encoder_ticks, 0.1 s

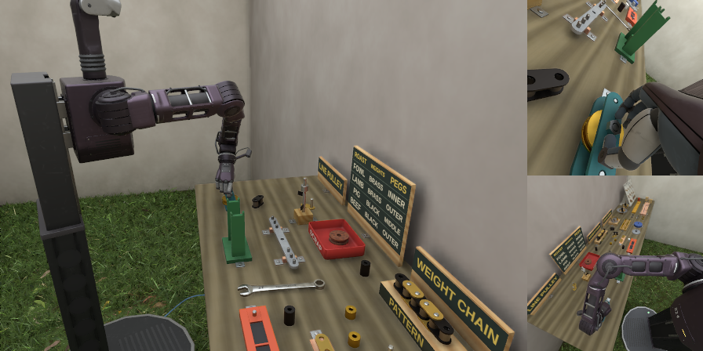R joints 96 5 -137 85 -67 80 11, 421 -86 36, 0 0 -100, -55 -83 0, 14, tips 14 20 90, 14 58 92, 6 36 62, -9 34 55, -18 32 50. Torso joints 726. Base. Camera -107 -1163 593, 49 79 -37, 85 -53 0
3138,2102,484,3020,1282,2958,2177,14,14,20,90,14,58,92,6,36,62,-9,34,55,-18,32,50,726,0,0,2048

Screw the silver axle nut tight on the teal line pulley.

3175,2074,449,3146,1111,2917,2063,14,14,21,90,14,58,92,6,36,61,-9,34,55,-18,32,50,726,0,0,2048
